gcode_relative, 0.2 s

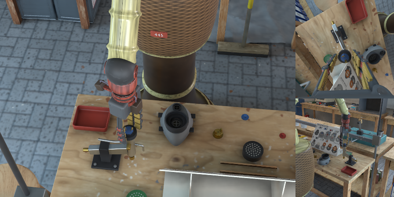R 632 -7 184, 0 0 -100, -95 30 0, 55. Camera 1411 261 1405, -59 -15 -79, -21 98 -4

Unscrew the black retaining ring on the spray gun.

G91 G1 X-0.4 Y0.0 Z0.4 A0.0 B0.5 C-23.9 S54.6
